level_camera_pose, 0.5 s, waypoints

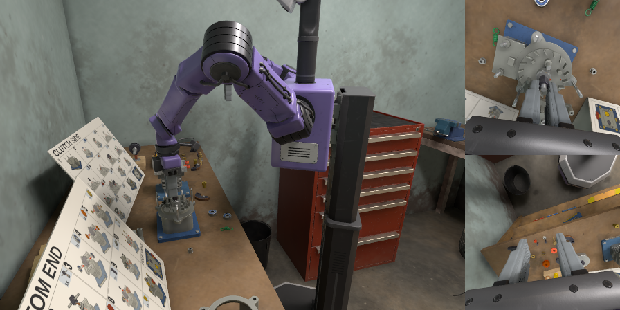R -24 216 1395, 0 100 0, 12 0 -99, 42. L -190 402 788, 0 100 0, 41 0 -91, 13. Base. Camera 534, 0 34 94, 100 1 0
R494554599500600500512500401042 L452601447500600500541500409013 B500500500

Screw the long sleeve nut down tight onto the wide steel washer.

L453601447500600500541500409028
